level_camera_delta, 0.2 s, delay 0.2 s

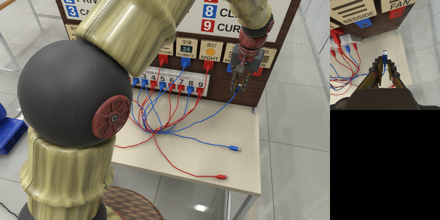R 265 589 635, 6 99 11, 89 0 -46, 15. Camera 820, -1 74 67, 100 1 0

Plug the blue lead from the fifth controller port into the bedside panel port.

R489495543499474500485
